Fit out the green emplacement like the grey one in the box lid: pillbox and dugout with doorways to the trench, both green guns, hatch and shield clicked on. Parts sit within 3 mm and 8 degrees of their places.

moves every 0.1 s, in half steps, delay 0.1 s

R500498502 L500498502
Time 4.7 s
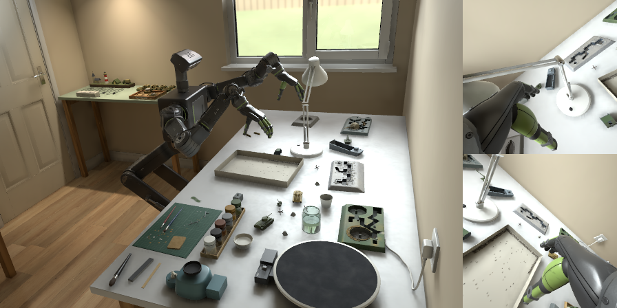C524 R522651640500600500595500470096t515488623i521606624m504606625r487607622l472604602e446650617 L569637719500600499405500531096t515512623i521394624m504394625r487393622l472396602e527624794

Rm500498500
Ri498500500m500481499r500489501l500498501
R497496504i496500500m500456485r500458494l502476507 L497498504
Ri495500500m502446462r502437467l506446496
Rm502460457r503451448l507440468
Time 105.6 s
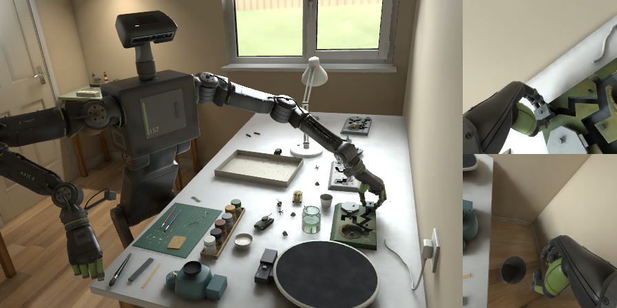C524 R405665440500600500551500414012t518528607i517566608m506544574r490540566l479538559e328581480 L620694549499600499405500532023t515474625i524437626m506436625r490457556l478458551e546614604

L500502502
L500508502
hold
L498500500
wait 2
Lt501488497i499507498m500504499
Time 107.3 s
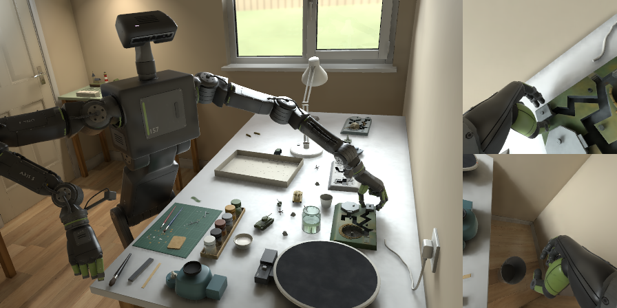C524 R405665440500600500551500414012t518528607i517566608m506544574r490540566l479538559e328581480 L620696549499600499405499531035t515479625i524428626m506429625r490459562l478460555e546615604

L489444504r500500502l500500502e509464535
L478436508r500500502
L463424511498500500500l500500502
L447418512r500501501
L426432504494502499500l501500501
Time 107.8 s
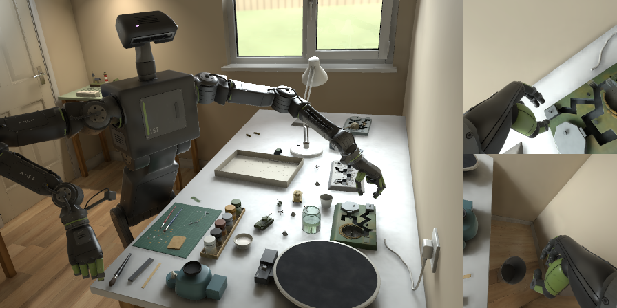C524 R406665440500600500551500414012t518528607i517566608m506544574r490540566l479538559e327581480 L616680550500600499405500532035t515478625i524428626m506429625r490459565l478460558e547605615

L407456494490504498500
L399478484486504497500
L396492477486504497500
L394500477486506497500
L394502477485506495500
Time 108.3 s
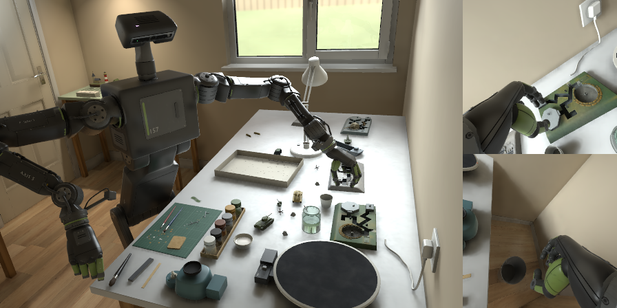C524 R405665440500600500551500414012t518528607i517566608m506544574r490540566l479538559e328581480 L592670547503599489406506534035t515478625i524428626m506429625r490460566l479460559e544600631

L394502477485506495500e493502515
L395502475484506497500e497504504
L396502477484506497500
L396502477485506495500
L396500477485504495500
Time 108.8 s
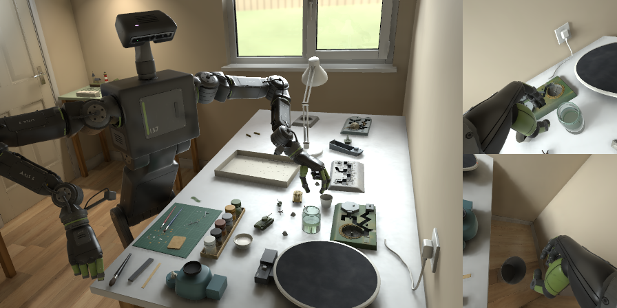C524 R405665440500600500551500414012t518528607i517566608m506544574r490540566l479538559e328581480 L563670540507597475409516537035t515478625i524428626m506429625r490460566l479460559e542602634

L397502475486504497500
L397502475486506497500
L396502477485506495500e499548463
L398502478485506495500
L398502478487506495500
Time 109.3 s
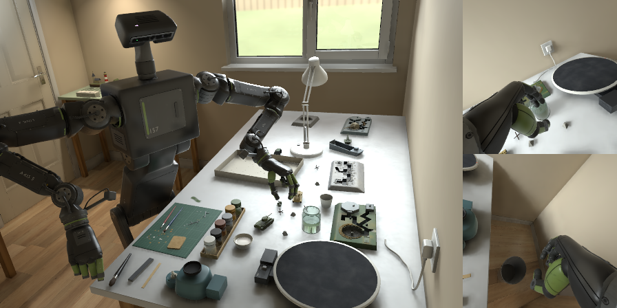C524 R405665440500600500551500414012t518528607i517566608m506544574r490540566l479538559e328581480 L534671533510592461411526538035t515478625i524428626m506429625r490460566l479460559e542613627

L396504477487506495500
L396504477485506495500e471576441
L398502478485504495500e463576438
L398502478485504495500e455576438
L402504479487506495500
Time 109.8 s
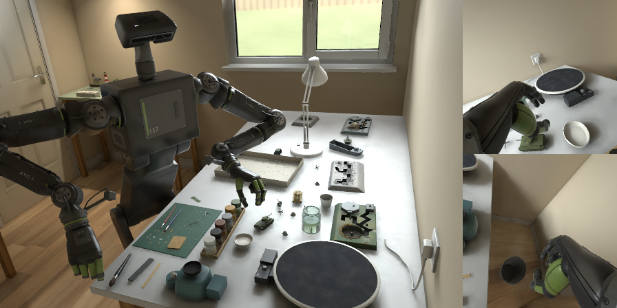C524 R405665440500600500551500414012t518528607i517566608m506544574r490540566l479538559e328581480 L506671526512585448415535538035t515478625i524428626m506429625r490460566l479460559e535633612

L412502481489506496500
L433500487491504496500
L455500491492502498500
L478502498
hold
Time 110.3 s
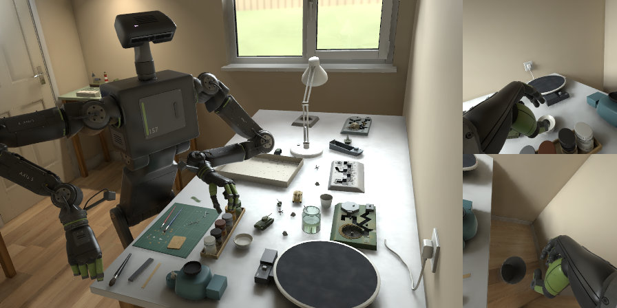C524 R405665440500600500551500414012t518528607i517566608m506544574r490540566l479538559e328581480 L485672521513579440417542537035t515478625i524428626m506429625r490460566l479460559e522648601

hold
hold
hold
hold
L504498501
hold
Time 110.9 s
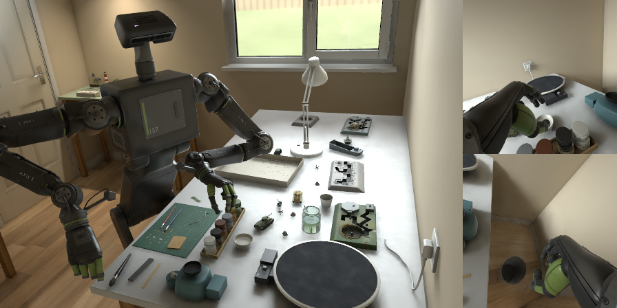C524 R405665440500600500551500414012t518528607i517566608m506544574r490540566l479538559e328581480 L484672521513579439417542537035t515478625i524428626m506429625r490460566l479460559e522648601

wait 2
Lt500501500i500499500m500501500
Lt500508501i498490501m499510494
Lt500520501i496478501m499524477
Lt500529499i494472499m499524462
Lt500526498i494477497m501514463
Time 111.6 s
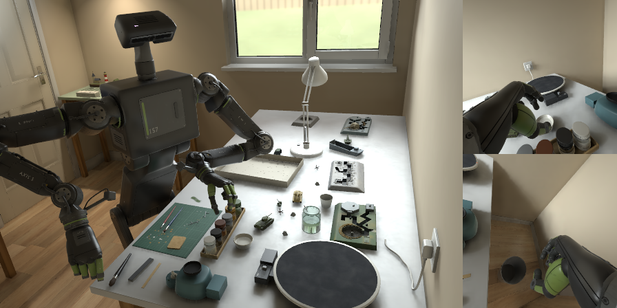C524 R405665440500600500551500414012t518528607i517566608m506544574r490540566l479538559e328581480 L485672521513579439417542537042t515487626i522417627m505442616r490460566l479460559e522648601

Li495488497m501504477
Lm501502491
Lm500501494
hold
hold
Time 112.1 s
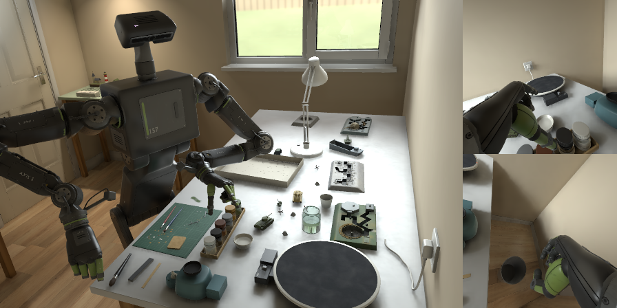C524 R405665440500600500551500414012t518528607i517566608m506544574r490540566l479538559e328581480 L485672521513579439417542537072t515512623i515394624m506457578r490460566l479460559e522648601

hold
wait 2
B499501500
B496505501
B490512502
B484520503
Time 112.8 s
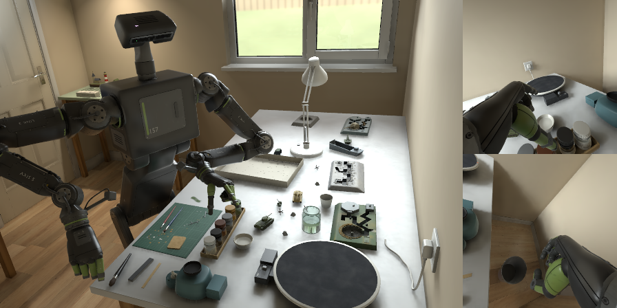C524 R406666441500600500551500414012t518528607i517566608m506544574r490540566l479538559e328581481 L485672522513579440417542537072t515512623i515394624m506457575r490460566l479460559e522648602

B478527504
B473532504
B468538505
B465542506
B462546507
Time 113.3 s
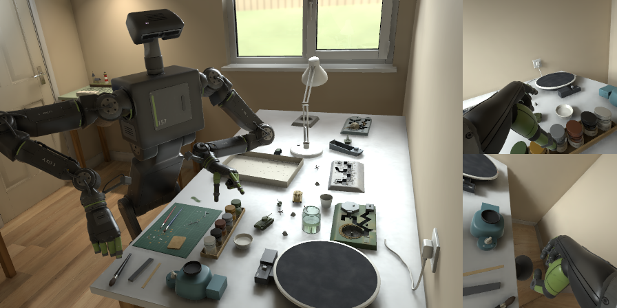C524 R412665464500600500553500415012t518528607i517566608m506544574r490540566l479538559e333581499 L490672546514579440417542536072t515512623i515394624m506457575r490460566l479460559e525648624

B459549507
B457551507
B457552507
B457553508
B457552508
